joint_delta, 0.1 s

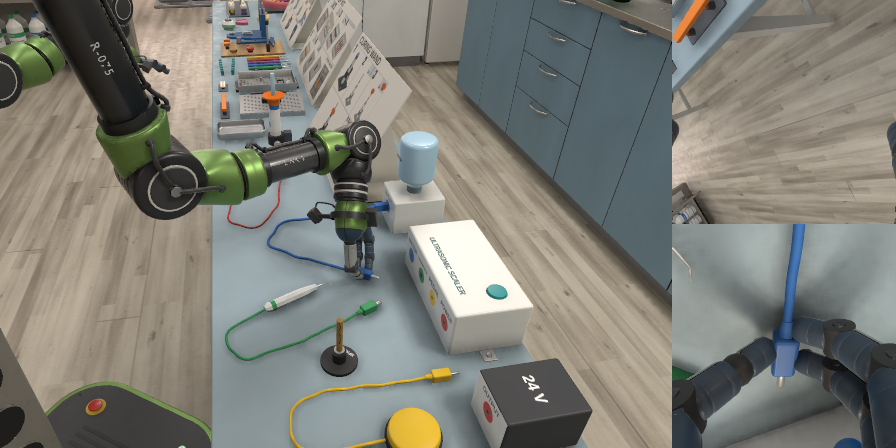R joints 29 6 82 -33 -113 -40, 382 -471 22, 2 -17 -98, 99 15 0, 9, tips 0 -13 144, 12 13 146, -12 13 147. L joints 2 19 86 -3 -111 -4, 649 245 150, 56 3 -83, -83 5 -56, 126, tips 0 75 145, 12 -74 147, -12 -74 147. Torso joints 663. Base. Camera -316 -743 664, 74 34 -58, 43 -90 1

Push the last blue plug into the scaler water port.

R506493556463511388491t500518492i500486494m500484493 B500500500
